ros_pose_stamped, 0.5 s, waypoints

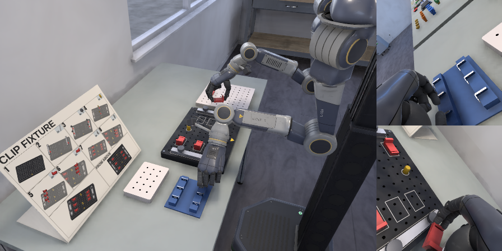R 437 -90 79, 0 0 -100, 90 43 0, 40, tips 15 19 124, 23 74 125, 6 74 125, -10 42 56, -22 42 51. L 357 358 16, 0 12 -99, 0 -99 -12, 3, tips 18 -33 106, 18 -60 107, 6 -43 74, -10 -40 66, -21 -39 60. Base. Camera 196 962 709, 28 -76 -59, -94 -35 1
right_pose: {position: {x: 0.4369, y: -0.0905, z: 0.0790}, orientation: {x: -0.534, y: -0.845, z: 0.002, w: 0.000}}
right_gripper: {position: 0.0396}
right_thumb: {thumb_x: 0.0153, thumb_y: 0.0194, thumb_z: 0.1242}
right_index: {index_x: 0.0233, index_y: 0.0743, index_z: 0.1250}
right_middle: {middle_x: 0.0059, middle_y: 0.0737, middle_z: 0.1252}
right_ring: {ring_x: -0.0104, ring_y: 0.0422, ring_z: 0.0560}
right_little: {little_x: -0.0218, little_y: 0.0417, little_z: 0.0514}
left_pose: {position: {x: 0.3568, y: 0.3579, z: 0.0163}, orientation: {x: -0.998, y: 0.000, z: 0.001, w: 0.061}}
left_gripper: {position: 0.0034}
left_thumb: {thumb_x: 0.0177, thumb_y: -0.0334, thumb_z: 0.1060}
left_index: {index_x: 0.0181, index_y: -0.0602, index_z: 0.1074}
left_middle: {middle_x: 0.0061, middle_y: -0.0434, middle_z: 0.0741}
left_ring: {ring_x: -0.0099, ring_y: -0.0400, ring_z: 0.0662}
left_little: {little_x: -0.0214, little_y: -0.0395, little_z: 0.0597}
base: {forward: 0.0000, left: 0.0000, turn_left: 0.000}

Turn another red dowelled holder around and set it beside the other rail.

right_pose: {position: {x: 0.4372, y: -0.0275, z: 0.0787}, orientation: {x: -0.174, y: -0.985, z: 0.000, w: 0.003}}
right_gripper: {position: 0.0252}
right_thumb: {thumb_x: 0.0164, thumb_y: 0.0405, thumb_z: 0.1192}
right_index: {index_x: 0.0227, index_y: 0.0655, index_z: 0.1232}
right_middle: {middle_x: 0.0063, middle_y: 0.0623, middle_z: 0.1213}
right_ring: {ring_x: -0.0106, ring_y: 0.0424, ring_z: 0.0556}
right_little: {little_x: -0.0214, little_y: 0.0417, little_z: 0.0514}
left_gripper: {position: 0.0036}
left_thumb: {thumb_x: 0.0178, thumb_y: -0.0332, thumb_z: 0.1059}
left_index: {index_x: 0.0178, index_y: -0.0604, index_z: 0.1075}
left_middle: {middle_x: 0.0061, middle_y: -0.0434, middle_z: 0.0742}
left_little: {little_x: -0.0212, little_y: -0.0395, little_z: 0.0598}
base: {forward: 0.0000, left: -0.0001, turn_left: 0.000}
